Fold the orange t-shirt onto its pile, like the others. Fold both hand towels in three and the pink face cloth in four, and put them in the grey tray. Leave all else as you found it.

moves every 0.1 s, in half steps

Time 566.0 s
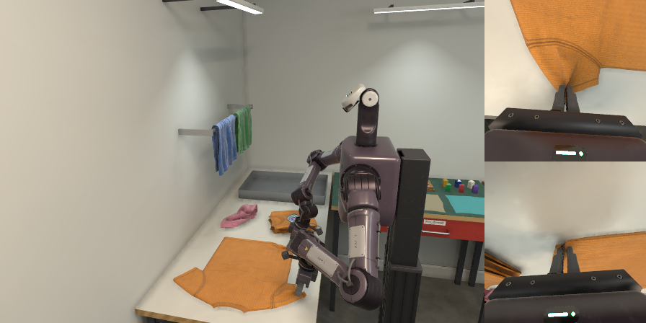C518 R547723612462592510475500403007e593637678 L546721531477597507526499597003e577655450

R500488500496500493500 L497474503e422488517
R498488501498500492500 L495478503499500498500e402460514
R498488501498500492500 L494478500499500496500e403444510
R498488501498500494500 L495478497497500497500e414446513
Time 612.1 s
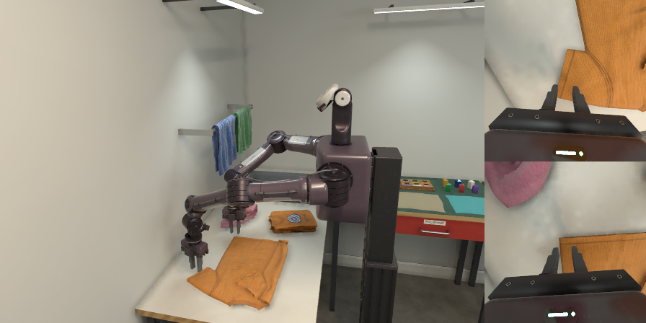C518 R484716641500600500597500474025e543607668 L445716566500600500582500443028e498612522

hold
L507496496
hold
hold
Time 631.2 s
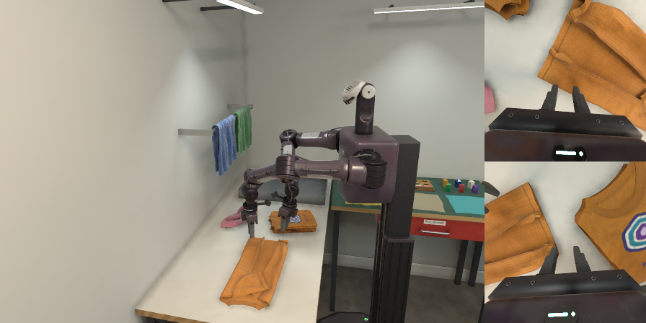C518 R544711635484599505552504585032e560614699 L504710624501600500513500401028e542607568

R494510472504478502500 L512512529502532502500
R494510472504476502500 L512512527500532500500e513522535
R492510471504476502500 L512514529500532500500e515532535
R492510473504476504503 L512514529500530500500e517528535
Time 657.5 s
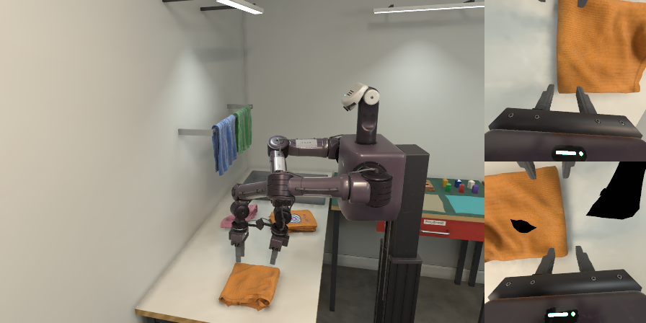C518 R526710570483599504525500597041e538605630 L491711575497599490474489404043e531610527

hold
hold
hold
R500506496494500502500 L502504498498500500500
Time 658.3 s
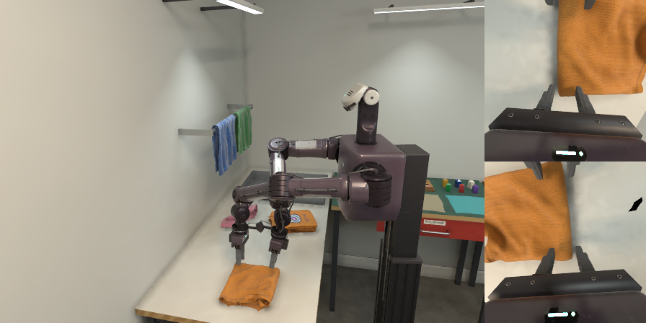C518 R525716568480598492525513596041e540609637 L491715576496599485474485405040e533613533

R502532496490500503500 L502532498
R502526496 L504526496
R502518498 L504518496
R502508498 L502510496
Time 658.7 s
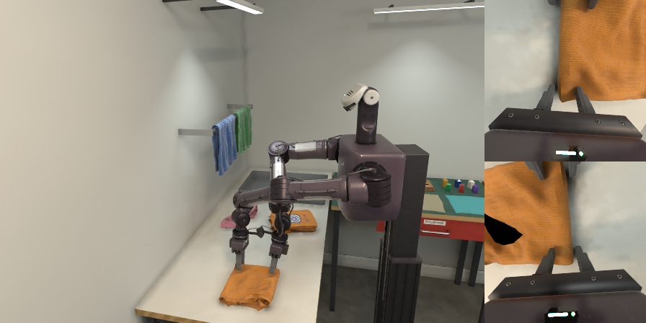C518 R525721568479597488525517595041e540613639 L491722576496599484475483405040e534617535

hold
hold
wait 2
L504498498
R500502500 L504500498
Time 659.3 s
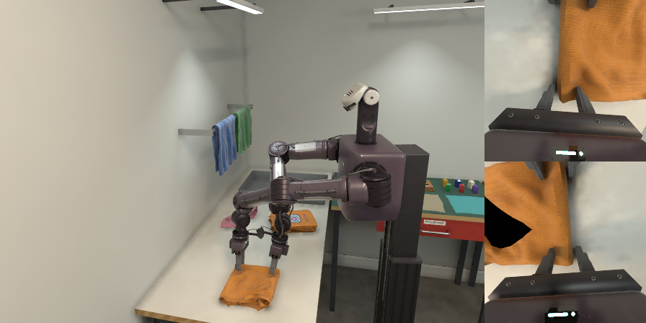C518 R525722568479597488525517595041e540613639 L491722576495599484475483405040e534618535

R502504500
R502504500 L504502498
R502504498
R502504498 L502502498
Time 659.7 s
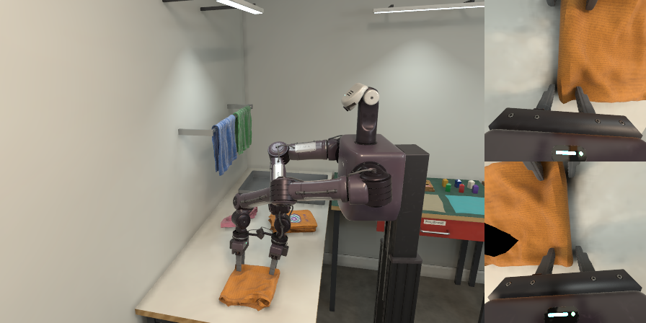C518 R525723568479597488525517595041e540614638 L491723575495599484475483405040e534618535

R502504498
R502502500 L504500500
L504500500
R502500500 L504502498
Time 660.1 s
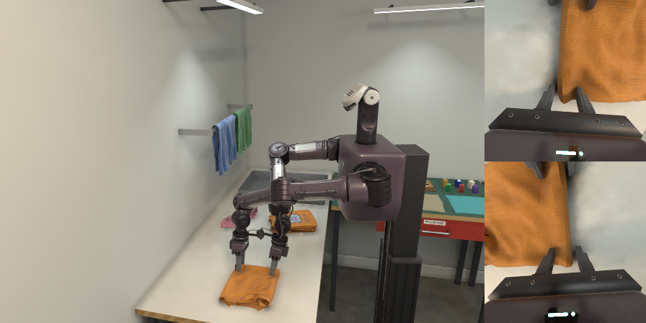C518 R525724568479597488525517595041e540615638 L491723576495599484475483405040e534618536

R502502498500500500492 L502502498500500500493
R500502496 L502500496
R500500496500500500486 L501498494500500500486
R499500494 L501498492
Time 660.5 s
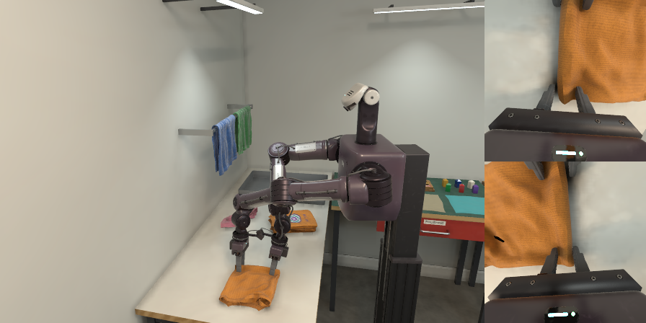C518 R525724567479597487525518595027e540615638 L490723575495599484475483405040e534619536

R502502496500500500492 L501500494500500500480
R501502494 L501500494
R501502494502500500493 L501500494500500500492
L501502494
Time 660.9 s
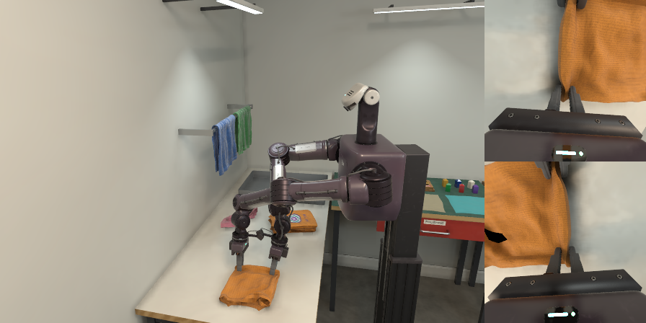C518 R524723566479597488525517595015e540615637 L490723574495599483475483405014e534618535

R499504494500500500492 L501504492500500500494
R499504492 L499504490
R501506494 L501504488500500500495
R501504494 L501506488500500500495
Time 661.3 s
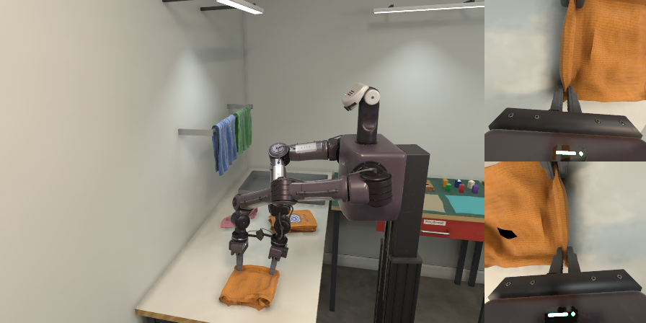C518 R524723565479597488525518595008e540615636 L490723573495598483475483405007e534618534

R503504494 L503506492
hold
R504502496
L503506494
L503504494
hold
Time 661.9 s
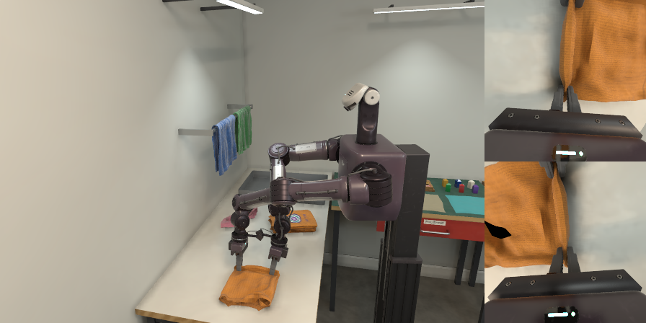C518 R524723565479597488525518595008e540615636 L490723573495599484475483405007e533618533

hold
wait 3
R501486492502500500500 L503490490
R501468488504500500500 L503472484502500498500
R498448482504500500500 L498450480504500498500
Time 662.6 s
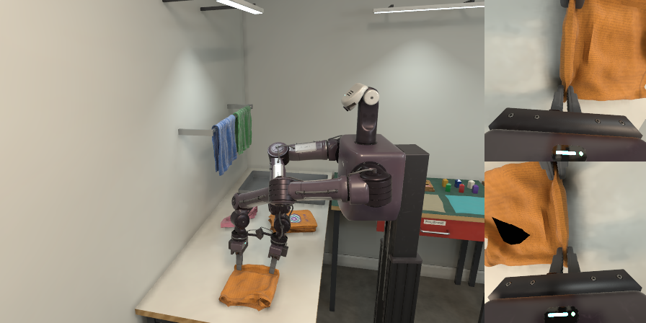C518 R524720564479597489525516595008e539613635 L490720572496599484475484405007e532615531

R500432480504500498500 L498430480504500500500
R498422482506500498500 L500422482504500500500
R499422484506500499500 L501424484506500498500
R499424484506500499500 L499424484506500498500
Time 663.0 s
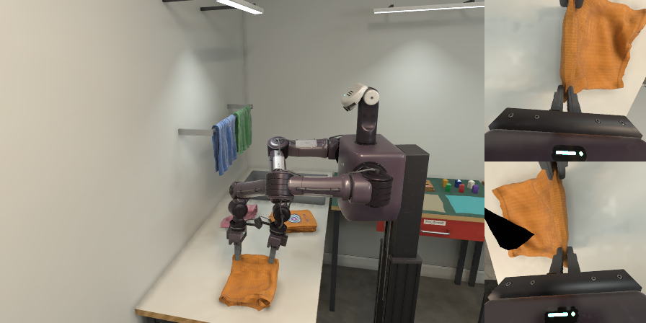C518 R523706560480598492525513596008e539605632 L489706568497599487474487404007e529605520

R499426486508500497500e500454476 L499424486506500498500e500452476
R499424488508500497500e502452476 L499424488506500498500e504442480
R499424488506500499500e506442477 L499424488506498498500e508440481
R501424492506498499500e512426479 L501424492506496498500e511444485
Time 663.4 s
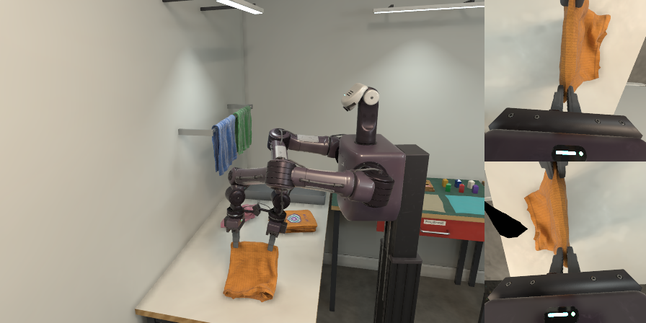C518 R522687557481598498525507596008e539593627 L488687565498600493475493404007e530592513

R502422498506494498500e521414482 L501422494506494499500e511450487
R502422506506490498500e529412491 L502422498506490499500e513450493
R505424514506486499500e530426503 L504424498504486500500e516452497
R508426519504484500500e526446518 L504424500504484500500e518452500
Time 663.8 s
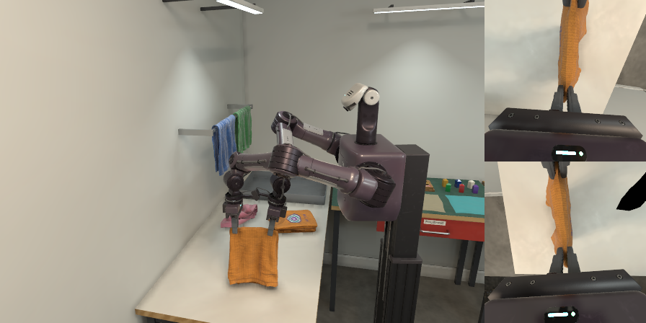C518 R522670558482598501518503598008e545574625 L488670564499600497482497402007e534580510

R508430525504482500500e518470529 L504430500504482498500e518460498
R504450528506476499500e512484529 L504450498504476500500e510478495
R504474526506472499500 L502472498504472500500e507488491
R500484524504470500500 L504486496504470500500e505490494
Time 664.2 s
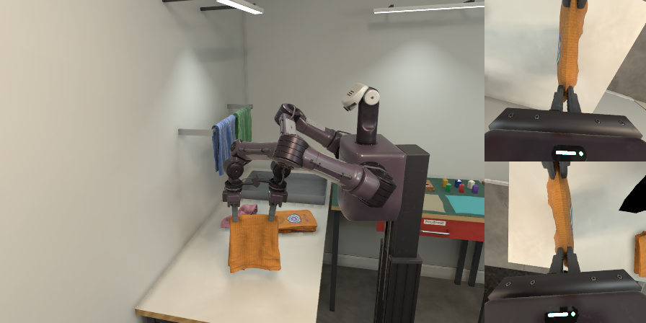C518 R523659563482598501503499600008e549569631 L488660564500600500497500400007e537573508

R500488526504468500500 L506490496504470502500e503494490
R501490530504468502500 L506490496504468502500
R499490532502470502500 L506488496504468502500
R495492535502470502500 L510492495502470500500
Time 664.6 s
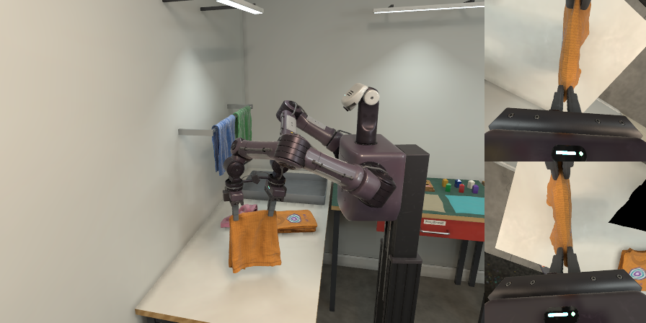C518 R522657570482598499477497597008e552567639 L489657562499600503523504403007e537572503

R495492539504470502500 L507492493502470500500e503498490
R493492539504470502500 L507494493504468502500e507490489
R493494535504470502500 L509492493504468502500
R493494533504470502500 L509492493502470502500
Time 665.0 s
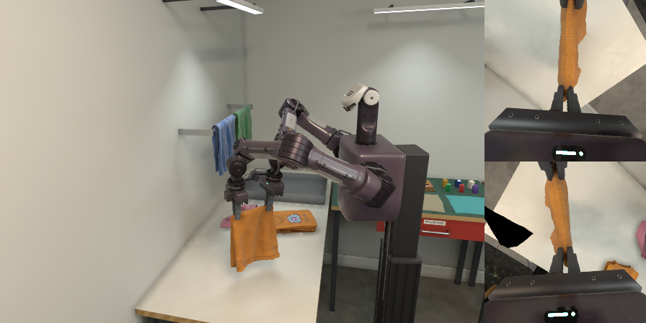C518 R520655578481598497455494589008e555566647 L490656561497600505546506411007e539571500

R491494531504468502500 L510496495502470502500
R488496527504468500500 L510498497504470502500
R488498523502470502500 L510496497504470502500
R488496519502470504500 L510496497502468502500
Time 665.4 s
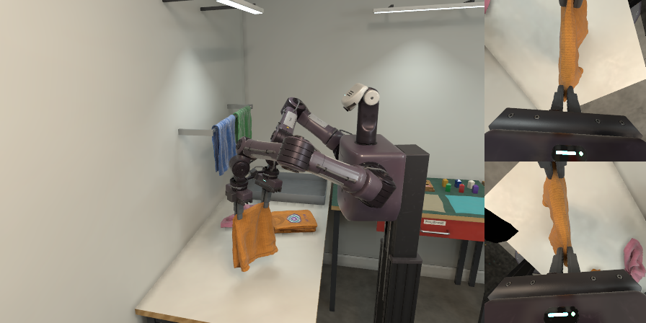C518 R517655584481598495435491575008e558566653 L492655560494600507565509424006e539572495

R488496519502470504500 L510496499502468504500e504492498
R488496519502470504500 L512498499500470504500e508484499
R485496517502470504500 L512496499500470504500e504492500
R483498517502470504500 L512498501502470504500
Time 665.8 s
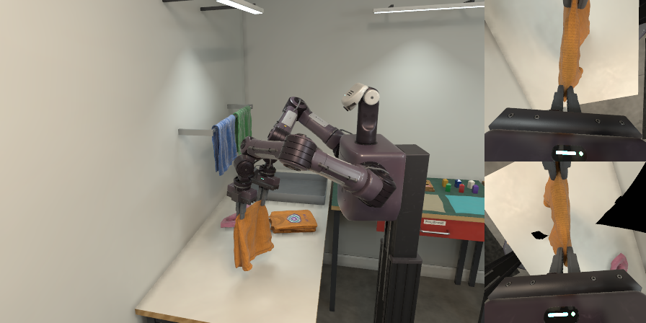C518 R514654588480598492419488558007e561566657 L494655560490599506581512442006e540570494

R481498516500468504500 L512498501502470504500
R481498516500468504500e509500513 L514498501502470504500
R481498516502470504500 L514498501502468504500
R481496516502470506500 L516496503502468504500e503492508
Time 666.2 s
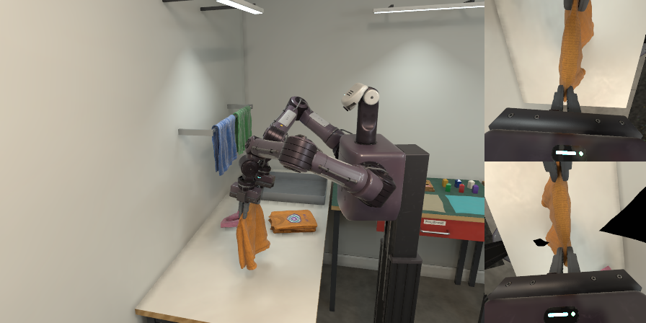C518 R509654592479597488408485537007e563566661 L496654561486599505592515463006e540571492

R479496514501470506500 L516498503500470504500e507482513
R479498516502470504500 L516498503500470504500e505488512
R477498514502468504500 L516498503502468504500
R475498512502468504500 L516498503502470504500
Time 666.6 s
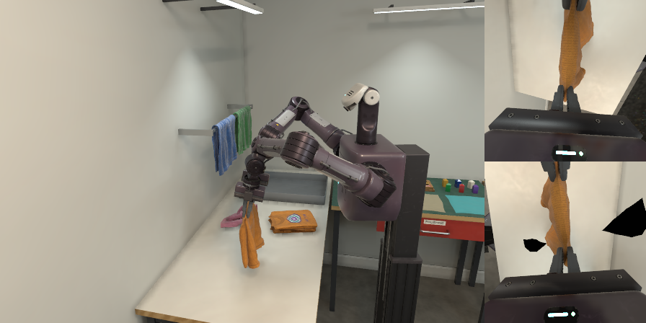C518 R504654595479597484403481514007e564567662 L499654561482598502597518486006e541568494

R475498510502472504500 L516498503502470504500e501492512
R481500508500476504500 L514498503502476502500e505486516
R488498505500482502500 L510498501500484502500e503490514
R494498502 L508500499500490500500e501496510
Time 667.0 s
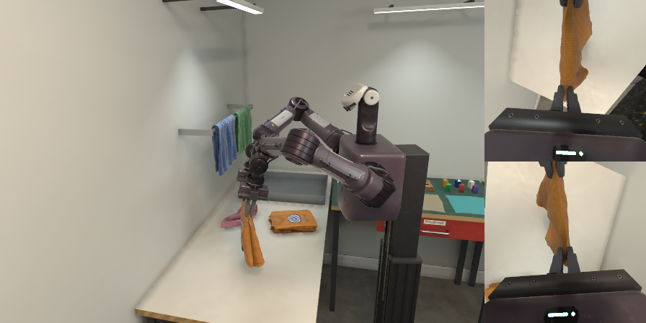C518 R499654597480596481402479496007e564567663 L501654562480598500598520504006e542566496

R500498500 L504498498500496500500
L502498498
hold
hold
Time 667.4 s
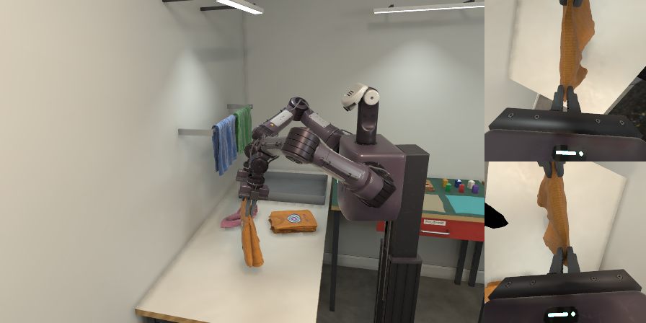C518 R499654597481596481402479495007e564567663 L502654562480598499598520505006e542565496

hold
hold
L504500500
R504498500
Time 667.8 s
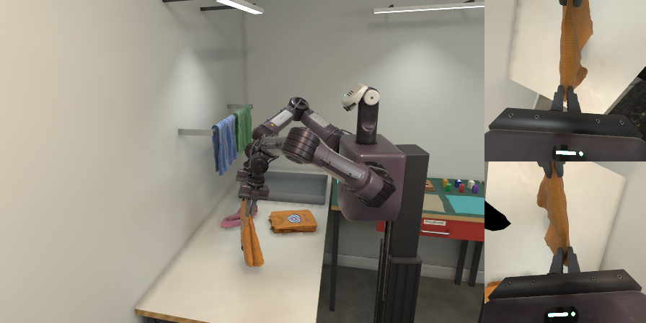C518 R499654597481596481402479495007e564567663 L502654562480598499598520505006e542566496

hold
L502498500
hold
hold
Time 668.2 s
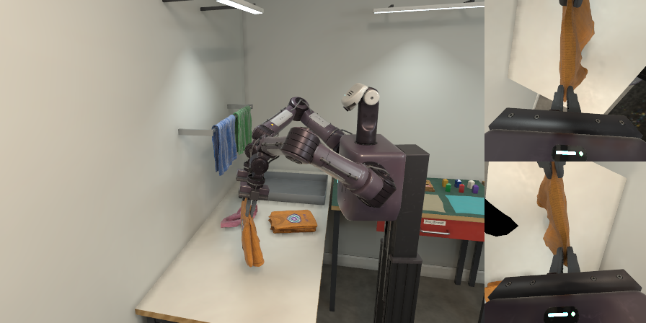C518 R499654598481596481402479495007e564567663 L502654563480598499598520505006e542566497

R502498500500498500500
hold
hold
hold
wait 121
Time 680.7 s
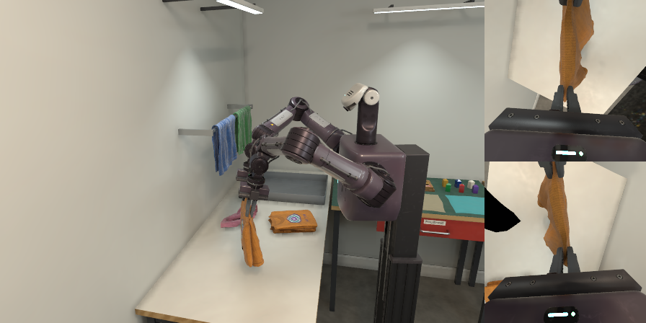C518 R499654598481596481402479495007e564567663 L502654562480598499598520505006e542566497

B498496500
B495488500
R504498502 B491478500
B488470500
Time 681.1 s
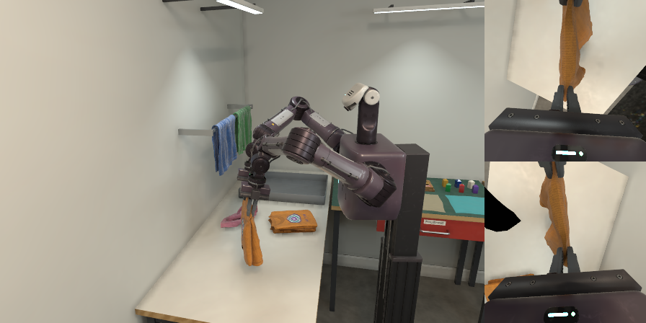C518 R500654600481596482402480494007e567567668 L503655564480598500598520506006e545565501

B485462500
B482455500
B479450500
B478446501
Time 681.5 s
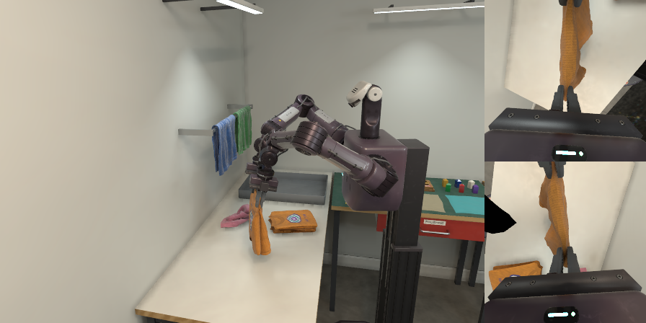C518 R510654621481596481402479495007e576567686 L513654586480598499598520505006e554565520

B477443501
B476441500
B476441500
B477442500
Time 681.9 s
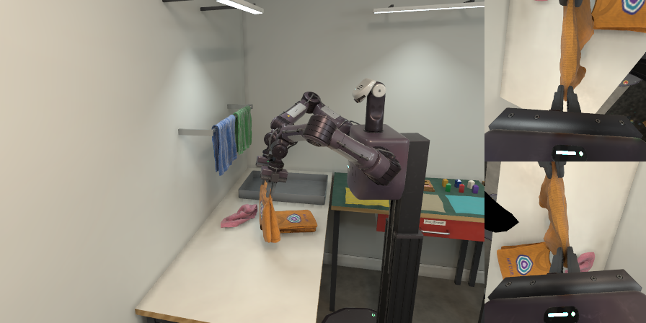C518 R523654646481596481402479494007e588567711 L526654611480598499598520506006e567566545

B477444500
B479448500
B481454501
B484460501
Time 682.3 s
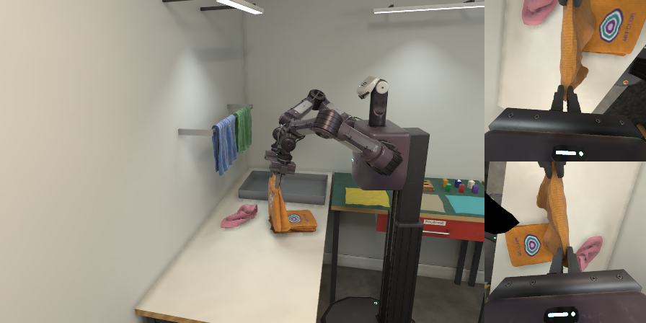C518 R535654669481596481402479494007e599567733 L538654634480598499598520506006e578566567

B487467500
B490475500
B493484500
hold
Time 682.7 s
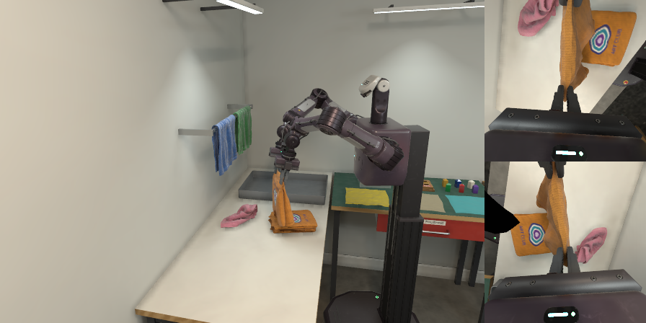C518 R540654680481596481402479494007e605567744 L543654645480598499598520506006e584566578

hold
hold
hold
hold
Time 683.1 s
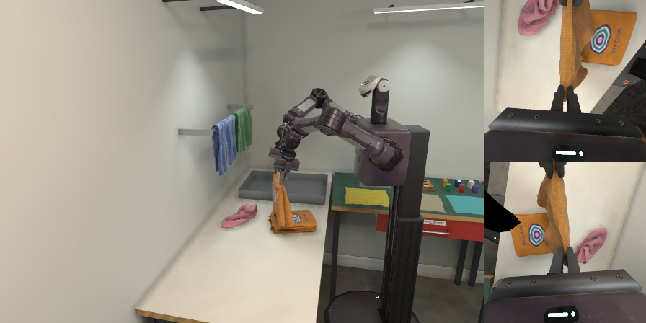C518 R540654678481596481402480494007e605567744 L543655643480598499598520506006e584566578

hold
hold
hold
hold
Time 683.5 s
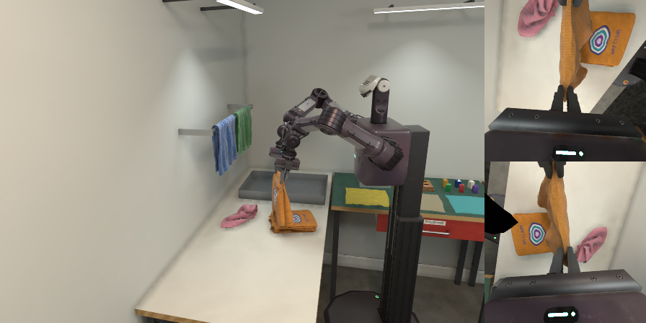C518 R540654680481596481402479494007e605567745 L543654645480598499598520506006e584565579

hold
hold
hold
hold
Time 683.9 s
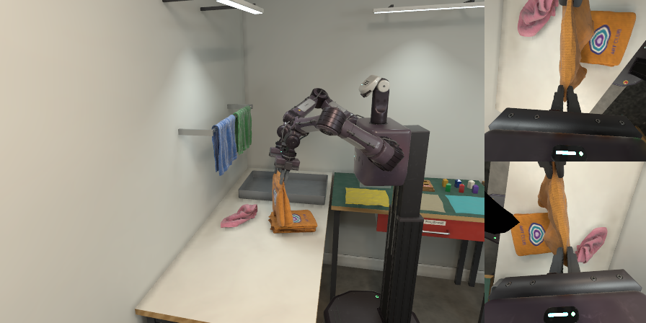C518 R540654679481596481402479494007e605567745 L543654644480598499598520506006e584566579

R490498505500500502500 L490498503500500502500
R475498508500500506500 L477498508500500506500
R461500513501500508500 L461500513499500508500
R449500518499500510500 L449500518499500510500
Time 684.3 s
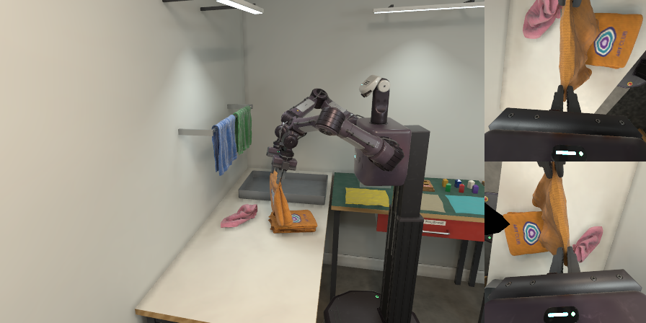C518 R535654681477596481403476494007e604568744 L538654646476597499597524505006e583566582

R445500518499500510500 L445500520499498510500
R445500518499500512500 L445502518499498512500
R445502520499500514500 L445502518499500514500
R447502518499500516500 L447502518499500516500e493508537
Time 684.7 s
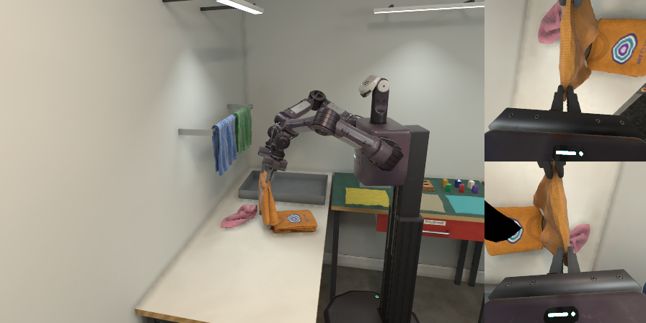C518 R522655686469593480406468494007e602570744 L525655651468595498595532506006e581568589

R447504520499500518500 L447504518499500518500e495508537
R451510520500500520500e489532511 L453508520500500522500
R477524516499500518500e496538522 L477520516500498520500
R505534510499500516500 L503532510501498514500
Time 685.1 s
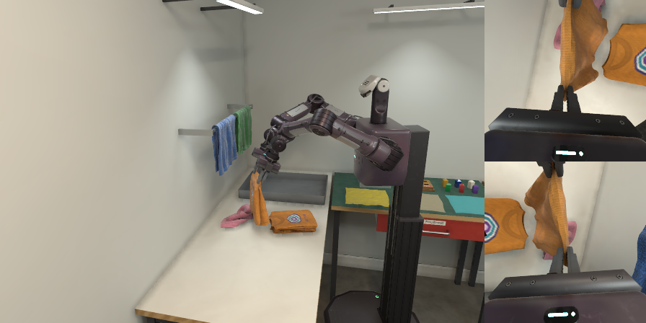C518 R512658690457588480411455495007e601576747 L515658655455589497589545506006e580570596

R522540502 L522542502501500510500
R532544497500500506500 L532544497
R540540497 L540542495500500504500
R544536498500500502500e508534527 L546536498
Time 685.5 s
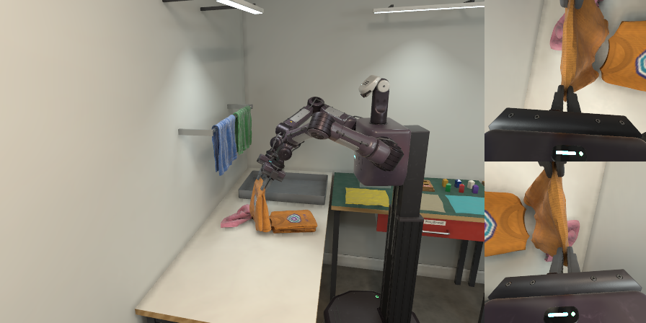C518 R518667691452586480413451495007e603580752 L521668656451587497587550506006e578574595

R550528502500500502500e513536531 L550526502
R556520503e518518527 L556520503
R558516501 L558518501
R558518499e520520524 L558518499
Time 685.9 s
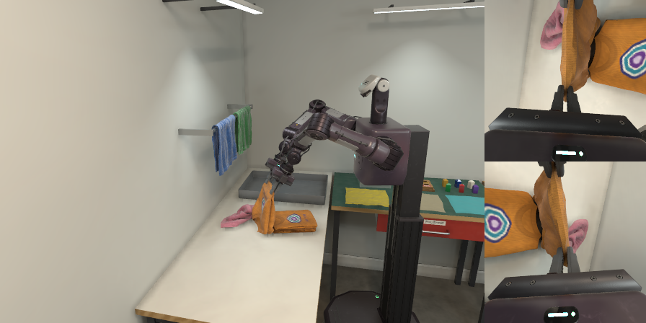C518 R530673692452585480414450495007e608585759 L533673657450587497586550506006e578574596

R554522500e518532525 L554522500
R552526502 L552526502e500506520
R548530502 L550530502
R548532502 L548532500
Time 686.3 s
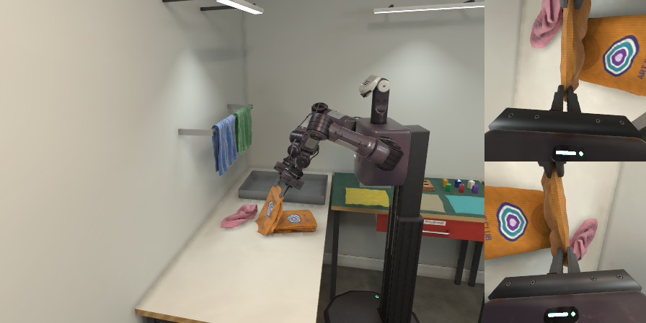C518 R541679692452585480414450495007e612590764 L544679657450587497586550506006e577576599

R548534500 L548534500
R546534500e513530515 L546534500
R536528499e513534515 L538528499
R526520500e509524509 L526520498
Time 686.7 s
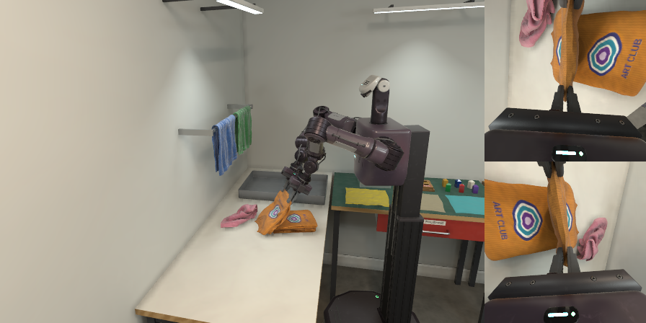C518 R550686693452585480414450495007e616596768 L554686658450587497586550506006e576580604

R514510499 L514510499
R506502498
hold
hold
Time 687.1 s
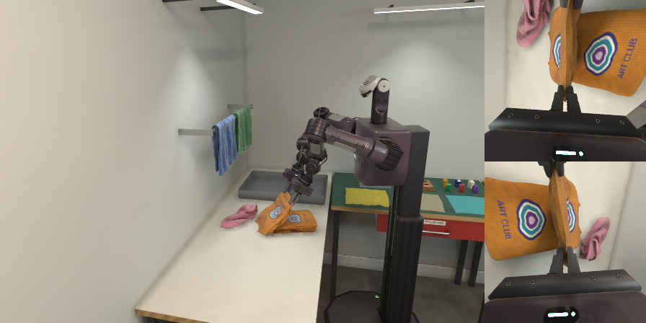C518 R552688693452585480414450495007e617597768 L555688658450587497586550506006e576581605

hold
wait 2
R500498498
hold
hold
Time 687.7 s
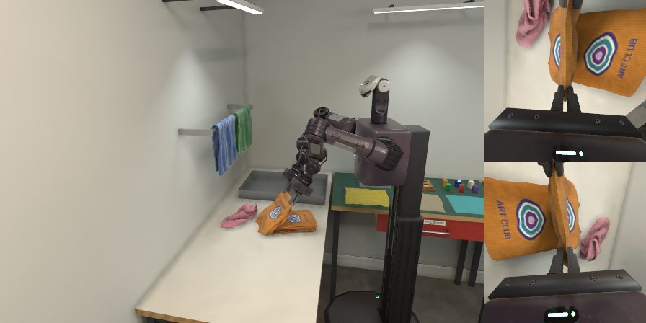C518 R551688693452585480414450495007e617597768 L555688658450587497587550506006e576581605

hold
Le496510496
Le487532483
Le482546475
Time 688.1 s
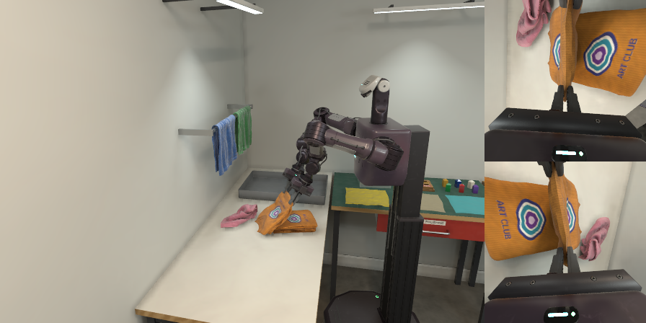C518 R552688693452585480414450495007e617597768 L555688658450587497587550506006e575584603

Le482552473
R504498498 L502500498e486548479
R512504499 L510506499500500502500e494528498
R520512500 L520512500e499510514
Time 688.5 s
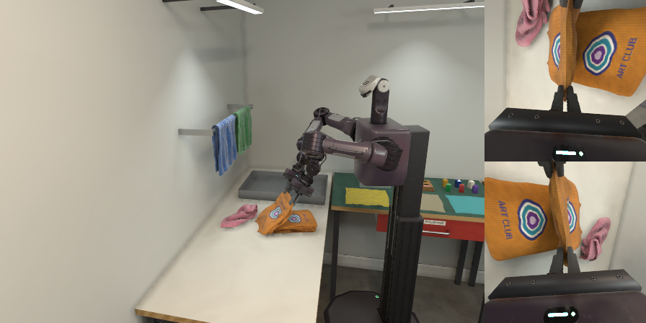C518 R553689693452585480414450495007e617598769 L556689658450587497586550506006e572593599

R532522501 L532522501e500512520
R540530503500500502500e517528513 L540530501500500502500e500518526
R542530501e525538516 L542532501
R542530501 L542530501498500502500
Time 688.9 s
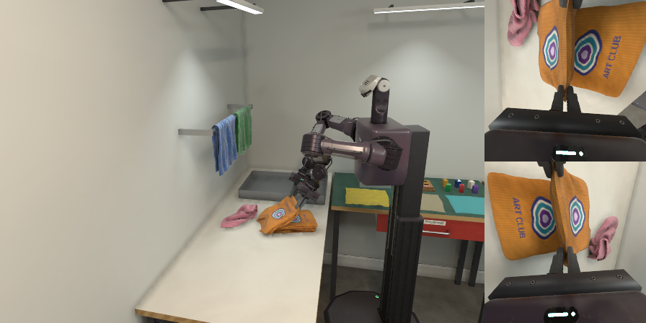C518 R560695694451585480414449495007e621603771 L563695659449586497586551506006e572596605

R542530501500500502500 L542530499
R542530501e525526512 L542530501500500502500
R544530500e531532514 L542532501
R544530502500500502500 L544530500
